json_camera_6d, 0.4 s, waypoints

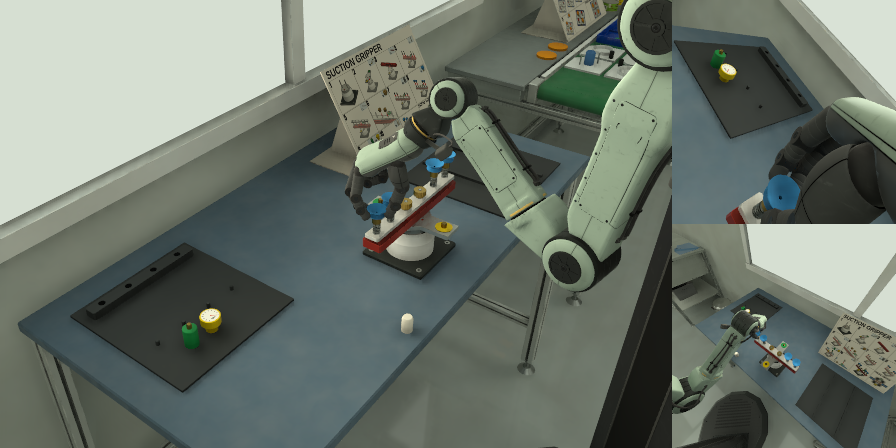R 79 -27 1319, -1 83 55, -99 -7 10, 25, tips 19 33 148, 30 77 149, 7 77 149, -13 52 67. Base. Camera 916, -1 -82 -57
{"arm": {"position": [0.079, -0.027, 1.319], "rotation": [-0.126, 0.550, -0.826, -0.992, -0.075, 0.101], "gripper": 0.025, "thumb": [0.019, 0.033, 0.148], "index": [0.030, 0.077, 0.149], "middle": [0.007, 0.077, 0.149], "ring": [-0.013, 0.052, 0.067]}, "base": [0.000, 0.000, 0.000]}

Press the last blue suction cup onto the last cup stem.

{"arm": {"position": [0.079, -0.028, 1.319], "rotation": [-0.124, 0.550, -0.826, -0.992, -0.074, 0.099], "gripper": 0.029, "thumb": [0.019, 0.031, 0.148], "index": [0.030, 0.080, 0.150], "middle": [0.007, 0.080, 0.150], "ring": [-0.013, 0.052, 0.067]}, "base": [0.000, 0.000, 0.000]}
